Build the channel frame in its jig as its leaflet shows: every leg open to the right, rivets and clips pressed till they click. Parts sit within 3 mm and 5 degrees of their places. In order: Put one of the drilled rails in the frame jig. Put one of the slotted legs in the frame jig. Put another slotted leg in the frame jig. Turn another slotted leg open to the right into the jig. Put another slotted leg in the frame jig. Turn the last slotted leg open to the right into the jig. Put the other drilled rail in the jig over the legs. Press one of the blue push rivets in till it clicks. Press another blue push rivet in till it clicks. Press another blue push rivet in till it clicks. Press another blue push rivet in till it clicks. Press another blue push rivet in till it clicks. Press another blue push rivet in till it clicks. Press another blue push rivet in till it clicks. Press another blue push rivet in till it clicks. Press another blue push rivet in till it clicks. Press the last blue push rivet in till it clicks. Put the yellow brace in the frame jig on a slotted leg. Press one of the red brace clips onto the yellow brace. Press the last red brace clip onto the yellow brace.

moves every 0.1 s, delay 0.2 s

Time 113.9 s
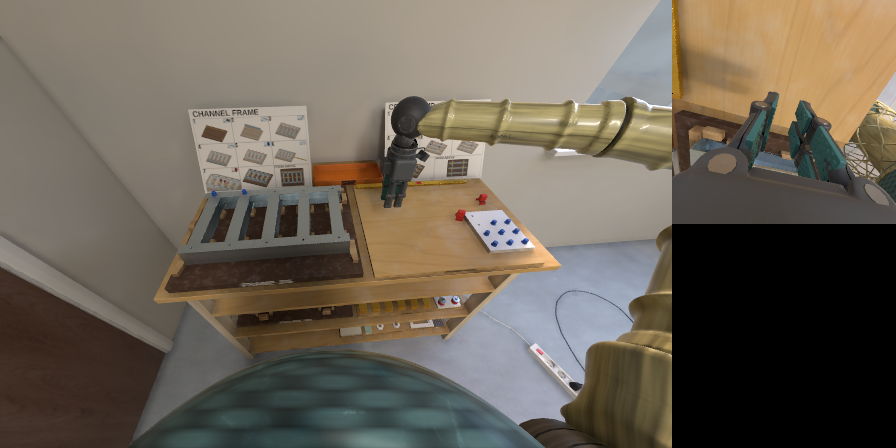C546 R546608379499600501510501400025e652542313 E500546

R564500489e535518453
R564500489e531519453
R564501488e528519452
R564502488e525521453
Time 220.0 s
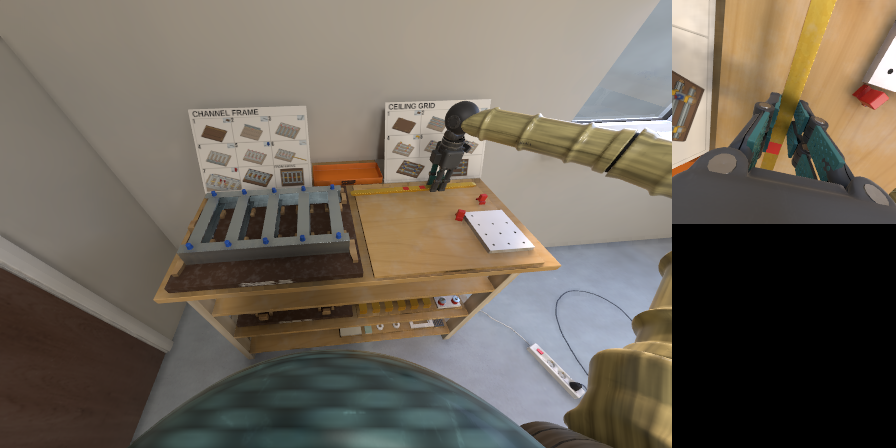C546 R586621410502600503510503401020e656553311 E500546

R490500462
R492500469e510505486
R494501478
R496502485
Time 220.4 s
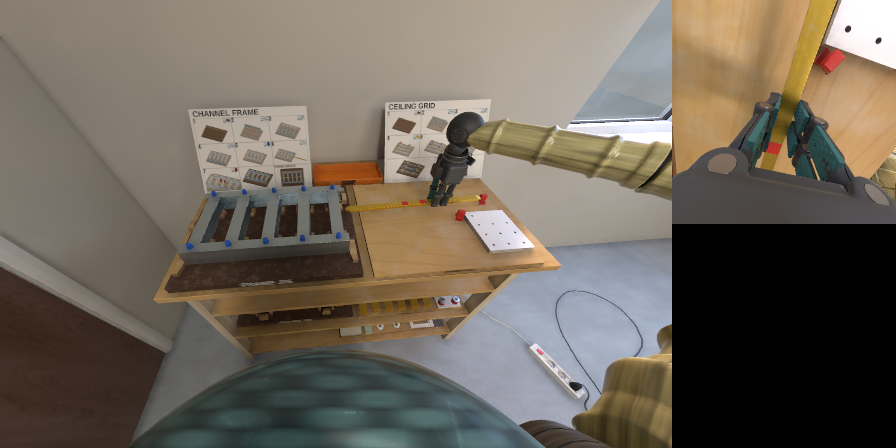C546 R582621393503600503510502401020e662554303 E500546

R497501493
hold
R499499499
hold
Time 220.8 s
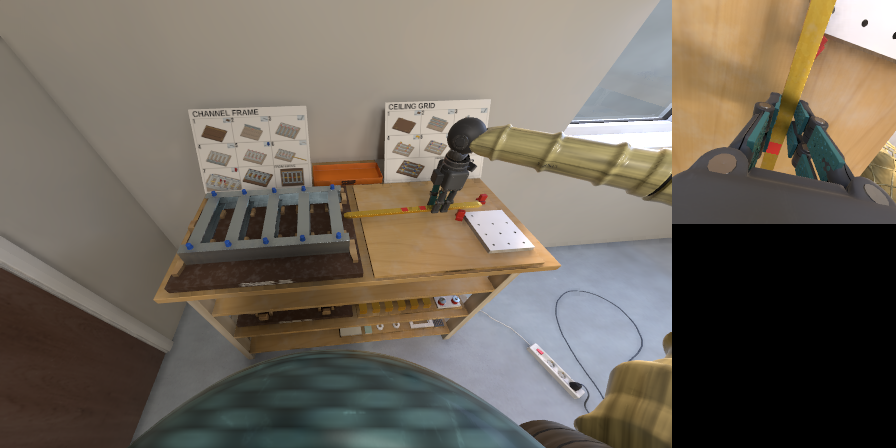C546 R581622389503600502510502401020e663555301 E500546

hold
hold
R491499499500500501500
R484500498500499502500
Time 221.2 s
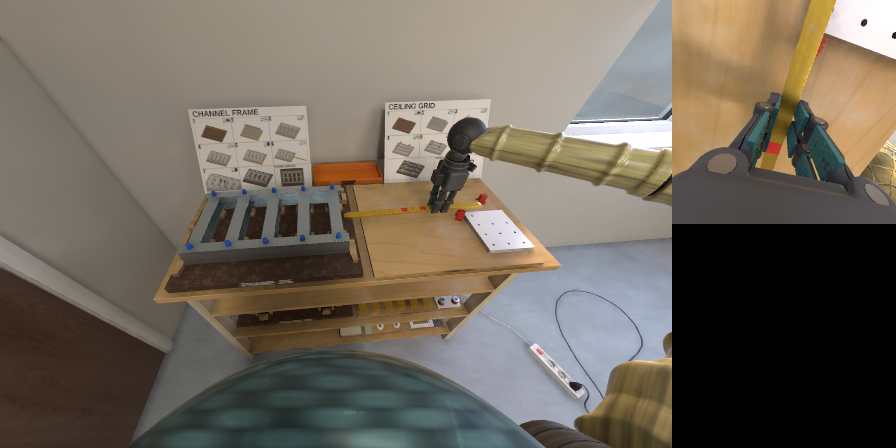C546 R581622388503600502510502401020e663555301 E500546

R481500498
R482499498
R482499498
R482499498
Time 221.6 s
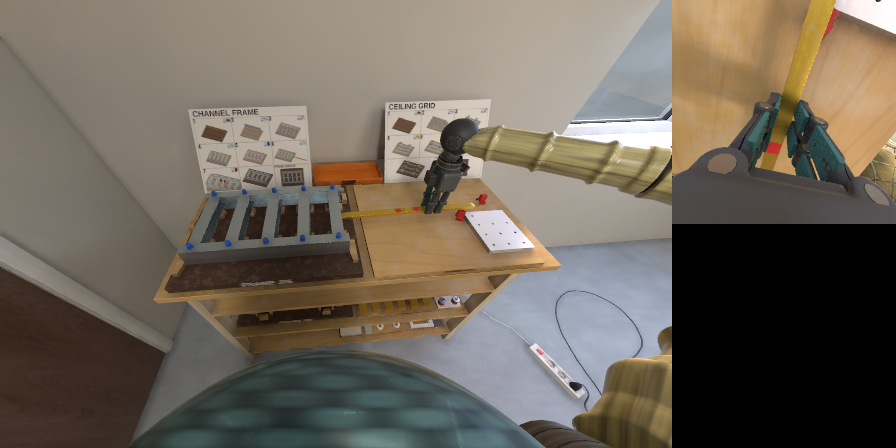C546 R574622388501600502511502401020e661554304 E500546

R482499499
R481499498
R476500498
R471500497e488500516
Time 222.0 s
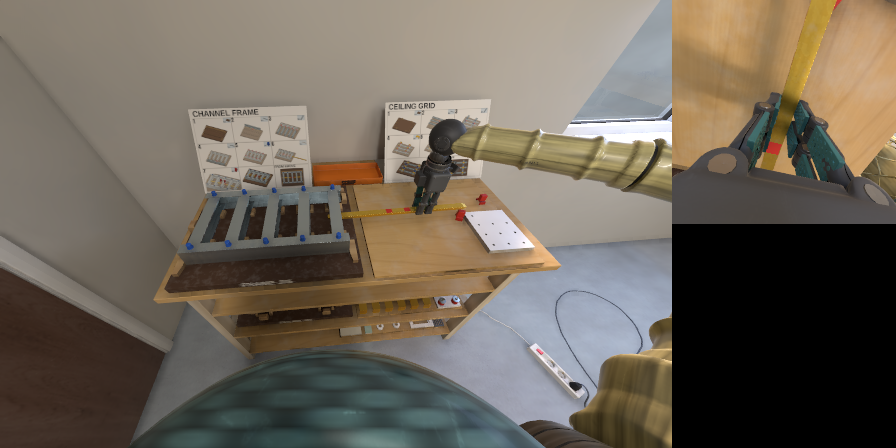C546 R566623387501600502510502401020e657552309 E500546

R468500497
R467500497499500502500
R466500497
R466500497
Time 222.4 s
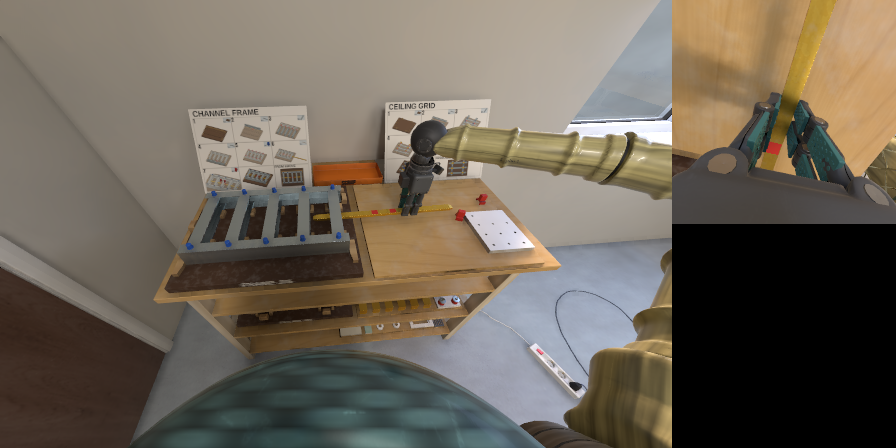C546 R552623386501600501511501401020e651551317 E500546

R466500497
R466499496
R466499496e479498519
R467499497e478499519
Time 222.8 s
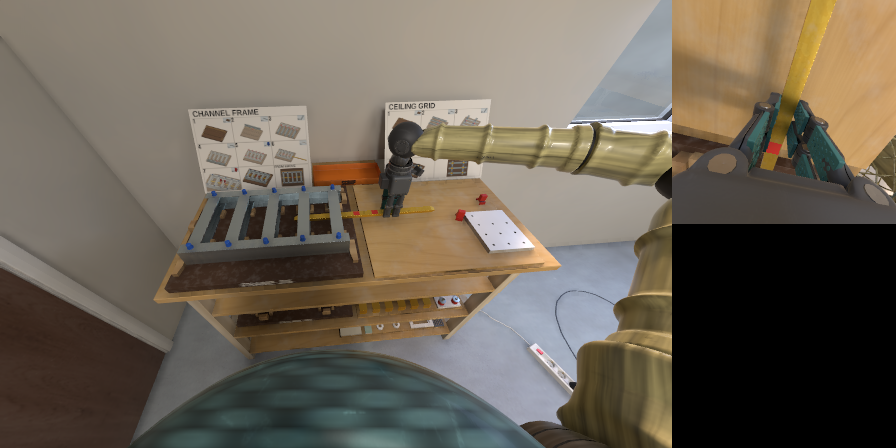C546 R538624384500600501510501401020e642548325 E500546

R467500497e478498518
R466500497e477498518
R466500496e477498517
R467500496500500502500e479498515
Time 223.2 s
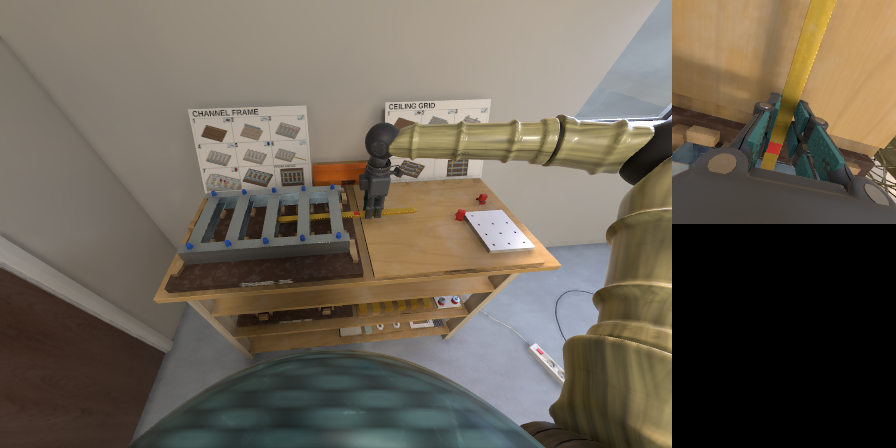C546 R523624383500600501510501401020e632547334 E500546

R470500497e480499514
R475500498e482500512
R485500499
R495499499
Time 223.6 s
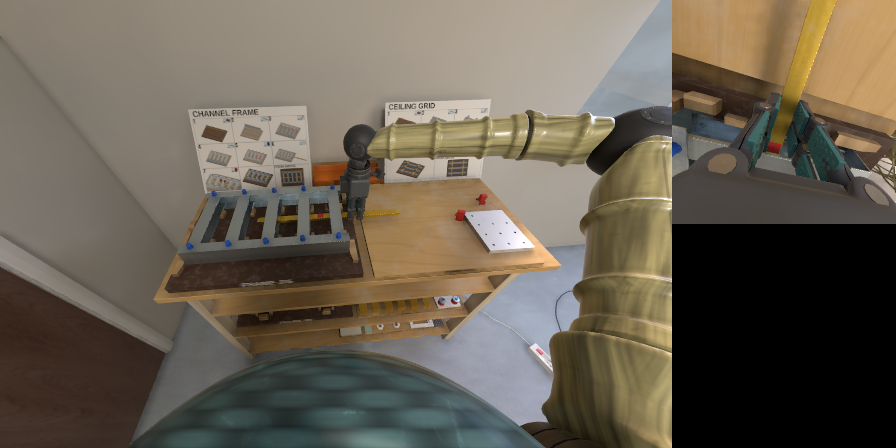C546 R510624382499600501510501401020e622546340 E500546

hold
hold
R500500500500500500514
hold
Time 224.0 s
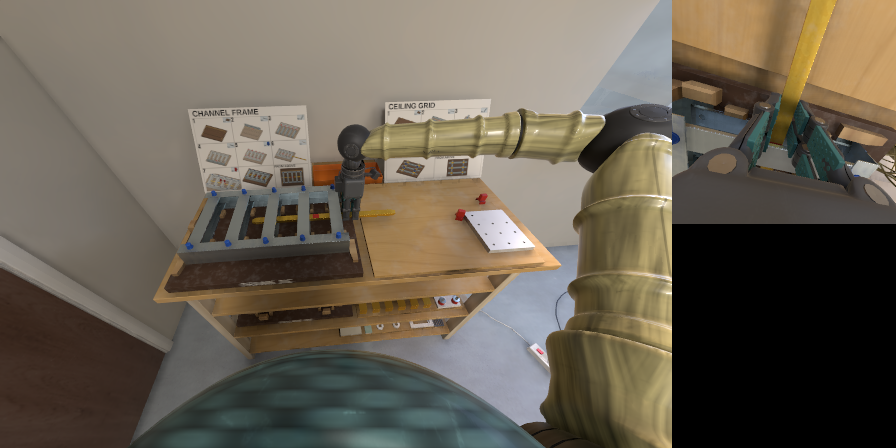C546 R509624381499600501510501401020e621546341 E500546

R500499500
hold
hold
hold
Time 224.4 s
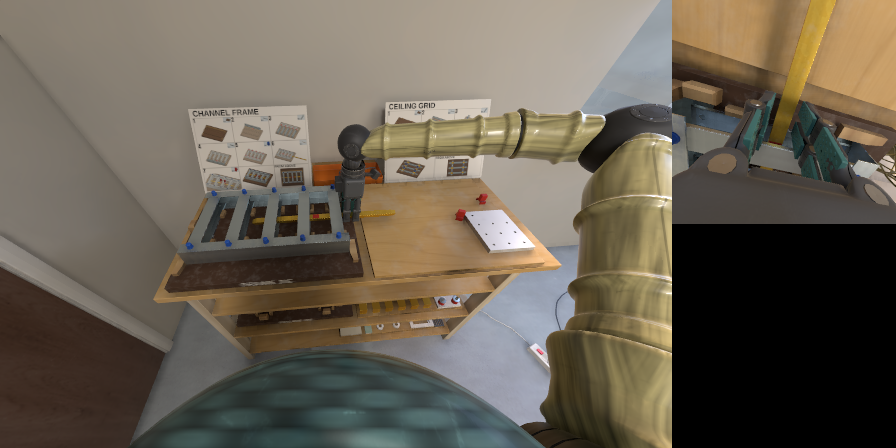C546 R509624382499600501510501401034e622546341 E500546

R502500500
R514500501
R529500502
R542501503
R549501504
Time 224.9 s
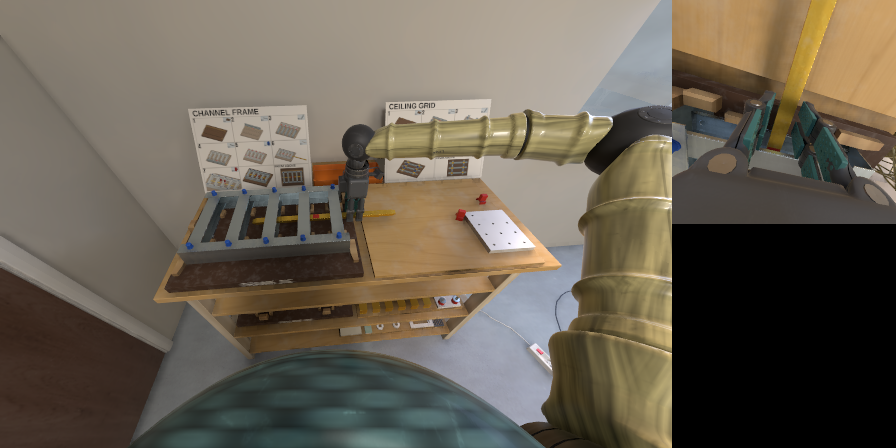C546 R515624382499600501510501401034e627546338 E500546

R552501504e537509472
R552501504e535509471
R550502505e531508472
R547502504e526507474
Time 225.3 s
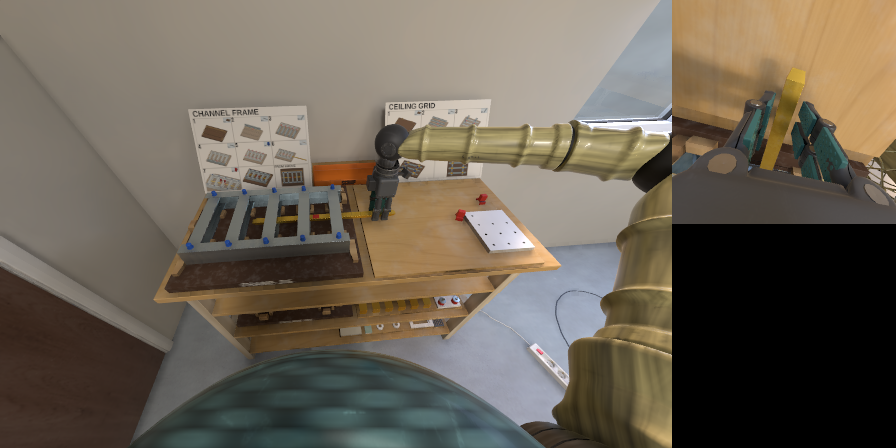C546 R538625384499600501510501401034e643550325 E500546

R537502503e520506479
R526503502500500499500e513505486
R512502501
hold
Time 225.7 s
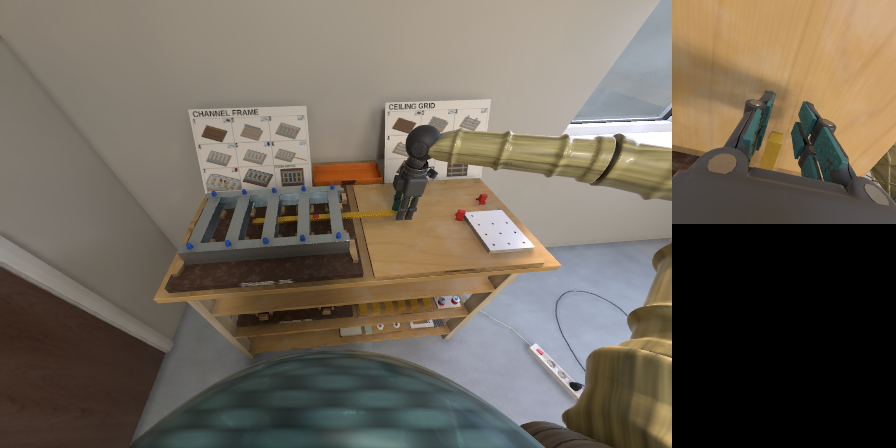C546 R554626386499600501511501401034e652553316 E500546

R499500500
R499500500500500499466
hold
hold
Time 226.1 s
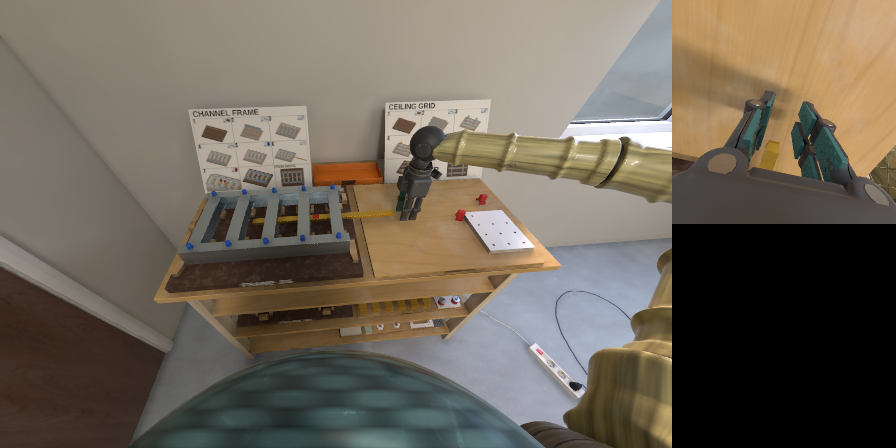C546 R555627386500600501510501401031e653553315 E500546

hold
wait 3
R500499500
hold
hold
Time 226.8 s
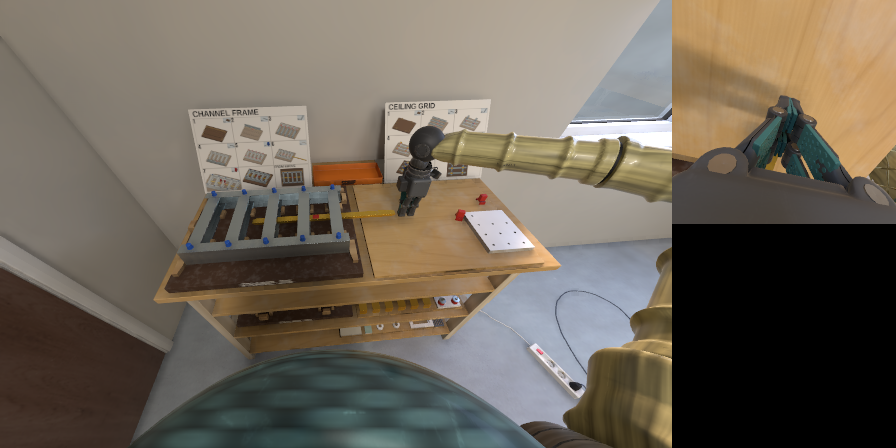C546 R555626386500600501510501401000e653553315 E500546

hold
R493500499
R486500498
R479500498499500500500
R475499498
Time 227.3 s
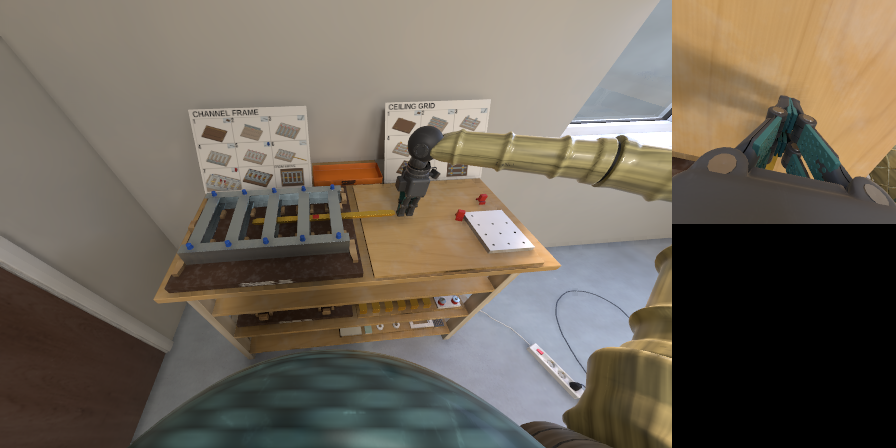C546 R552626386500600501510501401000e651552317 E500546

R471499498
R467500497
R464500496e479498520
R464500496e478499520
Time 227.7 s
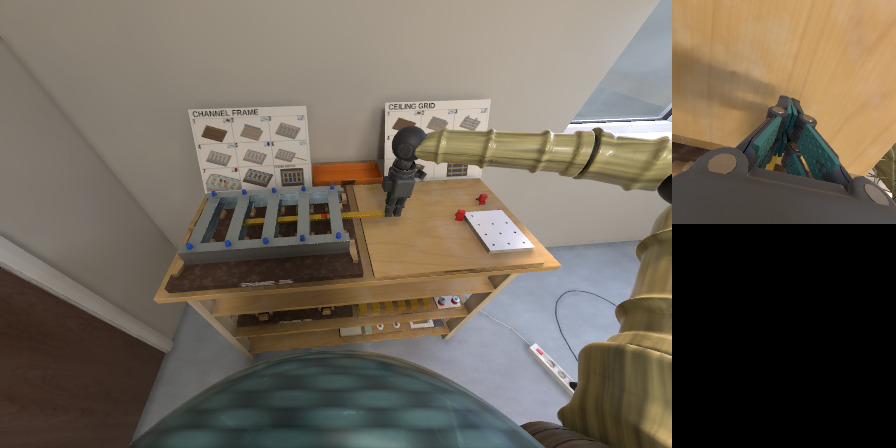C546 R540626385500600500510500401000e643550324 E500546

R465500497e477499520
R465500497
R465500497
R467500497
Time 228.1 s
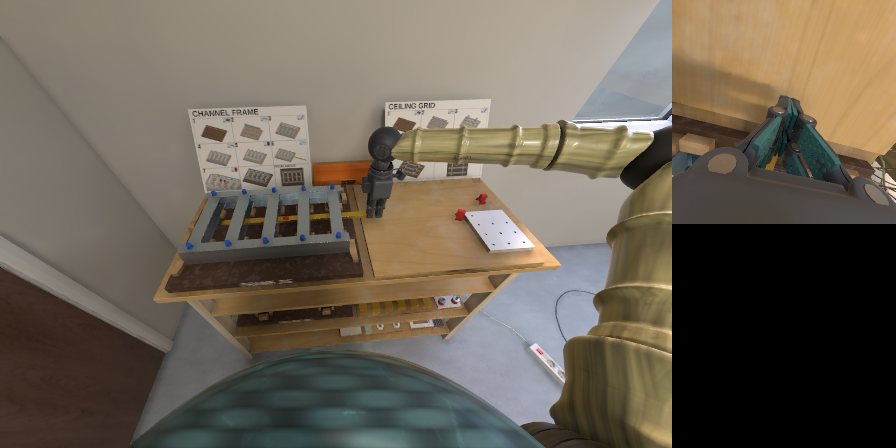C546 R525626383500600500510500401000e633549333 E500546

R475499497
R482499498
R486500499
R488500499
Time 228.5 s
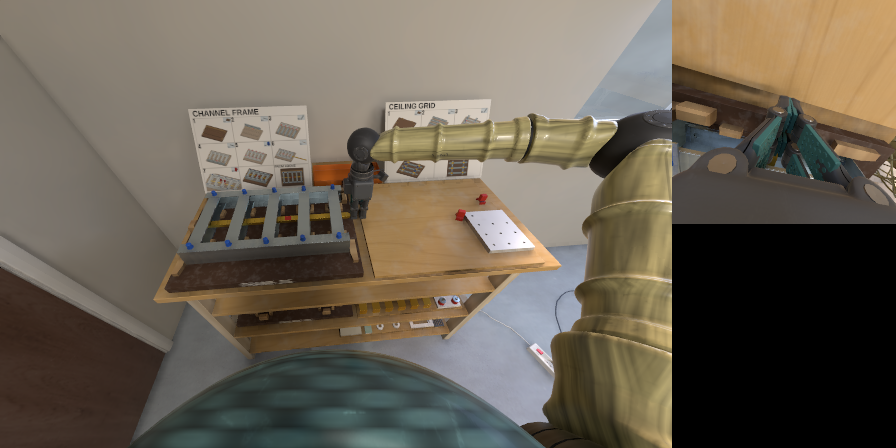C546 R513626382500600500511500401000e625547339 E500546

R492500499
hold
hold
R499488500
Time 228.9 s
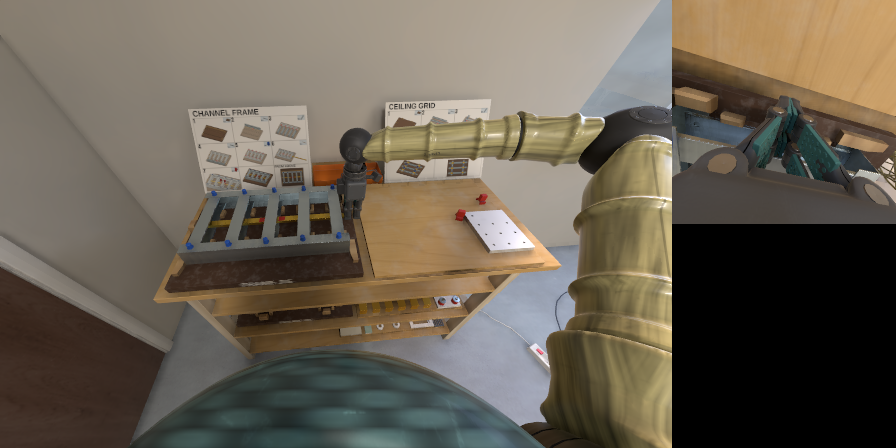C546 R510626382500600500510500401000e622546341 E500546

R500476500500500500507
R503472500
R510476502e509494492
R527483507e522500485
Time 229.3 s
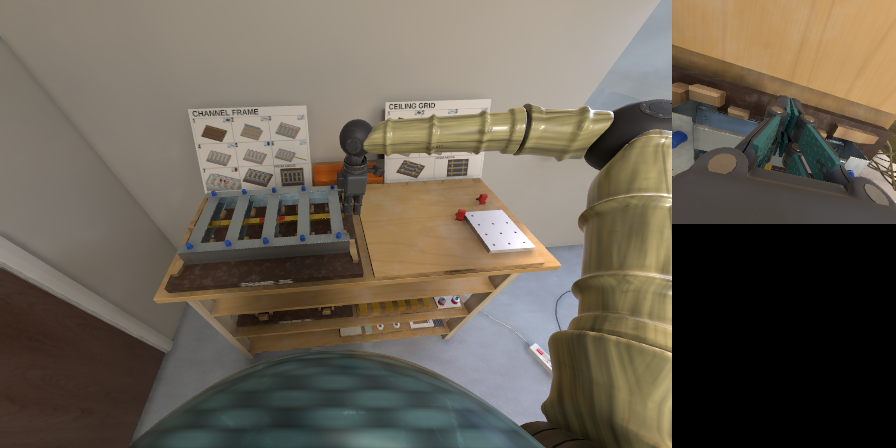C546 R511618382500600500510500401003e623543339 E500546

R543490510500500500505e531502478
R555494512e537506473
R560496513500500500505
R562499514
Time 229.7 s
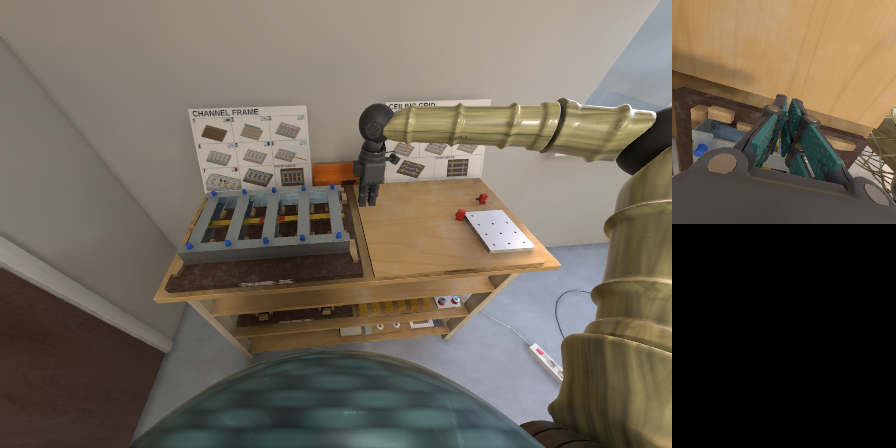C546 R528613386500600500510500401006e635544330 E500546

R562500514500500499504
R562499515
R562499515500500499504e528513472
R562500514
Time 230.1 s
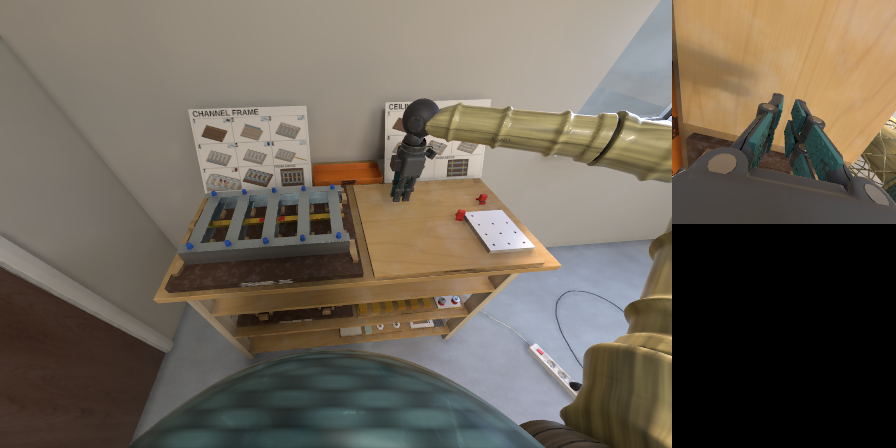C546 R555613392499600500510500401014e650547317 E500546

R563501514500500499503
R562500515
R561499514501499499504
R562499514
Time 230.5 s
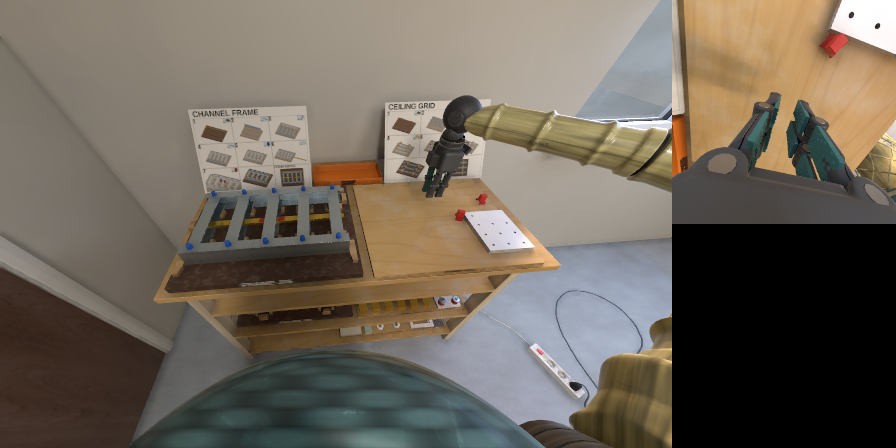C546 R583613399500600500510500401021e660552305 E500546

R562500514500500500506e512509483
R558501514e510510486
R553502513
R543505510
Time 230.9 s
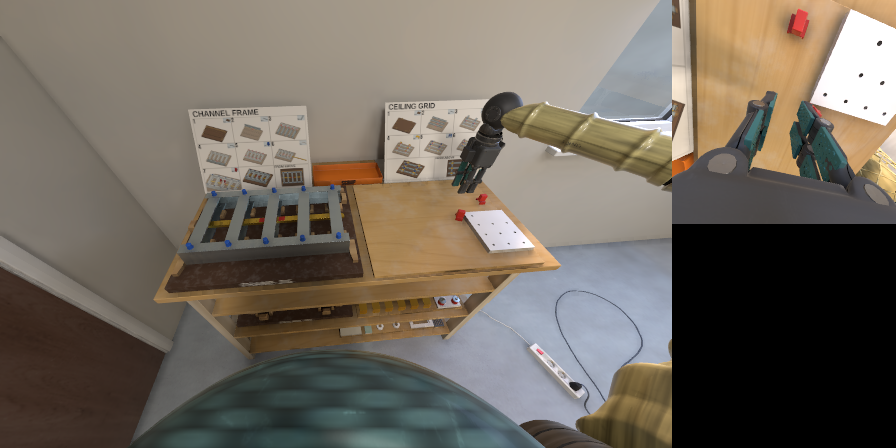C546 R610613405499600500511500401030e666556297 E500546

R532509508501500498500
R519512505
R508512503
R501507501
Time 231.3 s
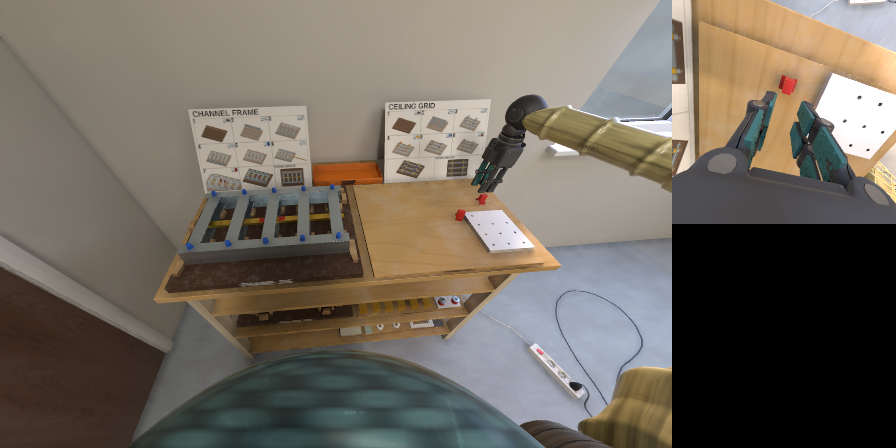C546 R626617409500600501511501401030e667558295 E500546

hold
hold
hold
R499510500
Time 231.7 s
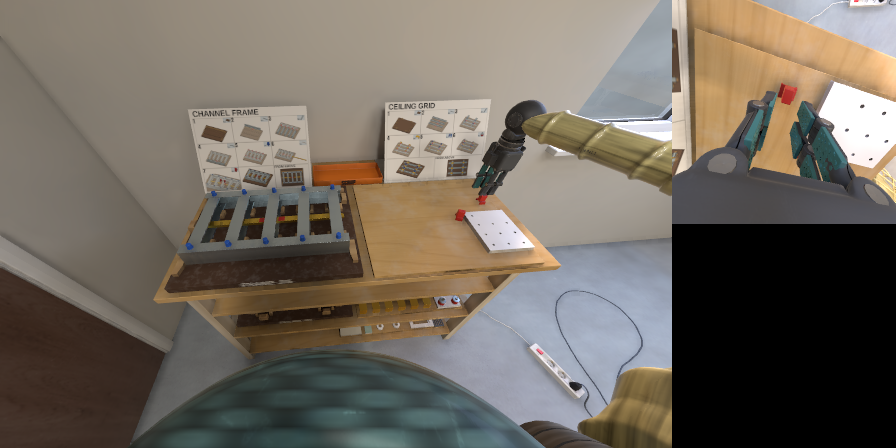C546 R626619409500600501511501401030e667558295 E500546

R499520500500499500500
R499523499
R499519500500499500500
R499511500
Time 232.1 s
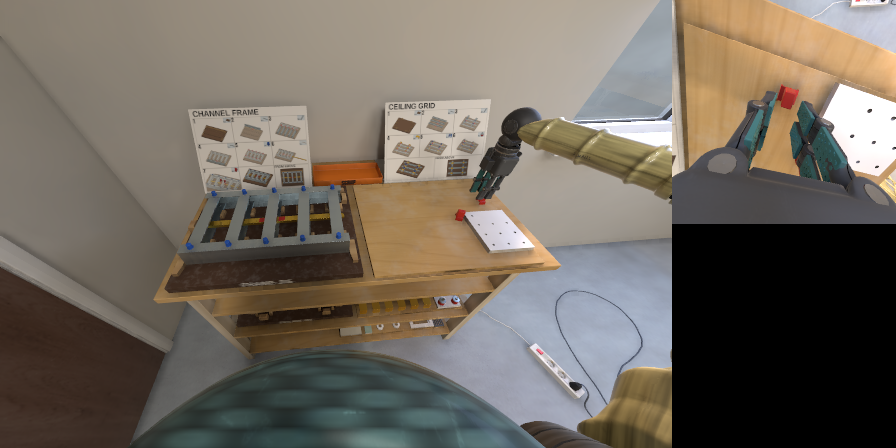C546 R626626409500600501512501401030e667560295 E500546

hold
hold
R499499499500500500470
hold
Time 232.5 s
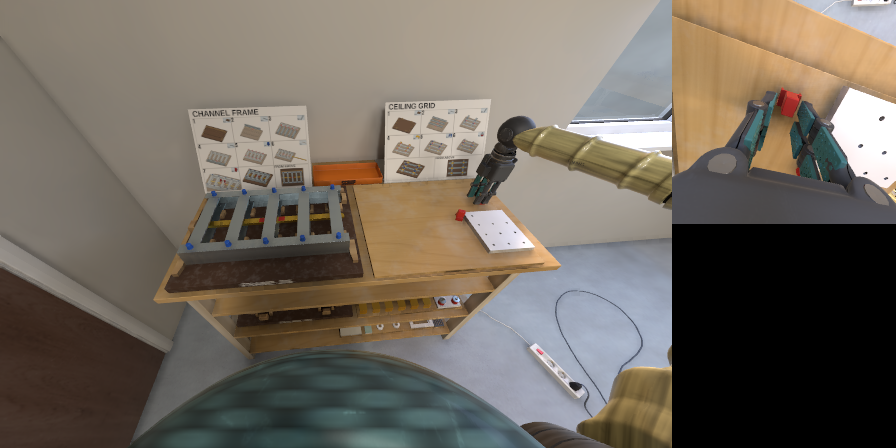C546 R626629409500600501513501401030e667561295 E500546

hold
hold
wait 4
R498487500
R493475499
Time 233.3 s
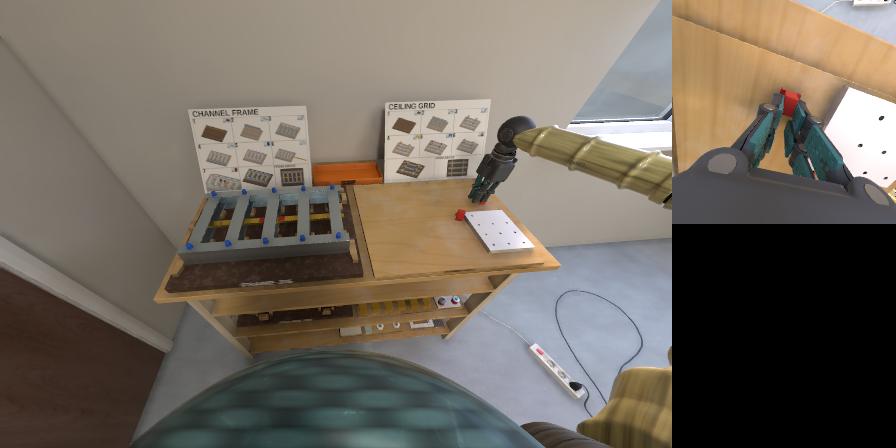C546 R626629409500600500513500401013e667561295 E500546

R477471495e498494502
R460474492
R446482491
R438489490
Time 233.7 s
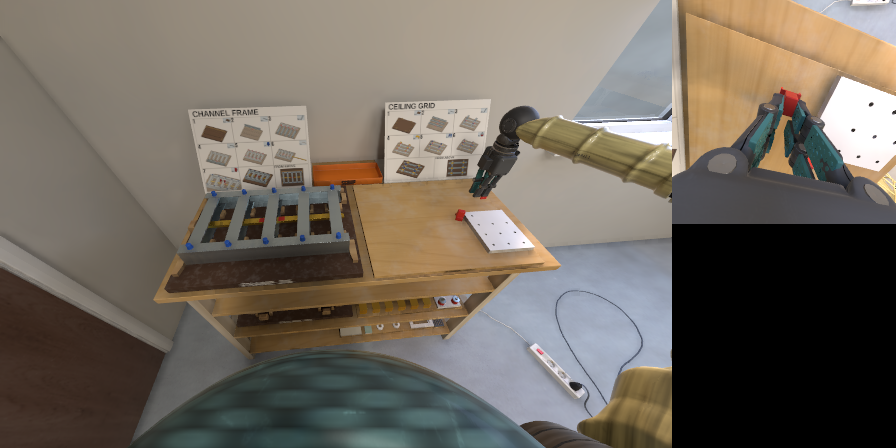C546 R619619408500600501513501401013e666558296 E500546

R435495489
R435496488
R435497488500501501500e483493523
R434497488e480494526
